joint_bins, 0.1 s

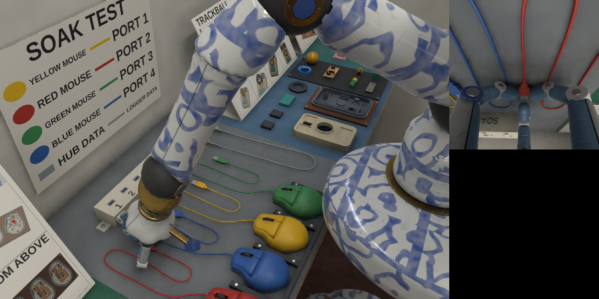R joints -39 53 -4 103 -46 13 21, 517 262 4, 34 -2 -94, 47 87 15, 19, tips 0 -17 133, 15 9 133, -15 9 132. Torso joints 585. Base. Camera 131 616 675, 37 -66 -65, -87 -49 0

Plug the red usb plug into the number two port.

128 128 128 128 128 128 128 31 128 128 127 127 128 127 128 128 128 128 128 128 128
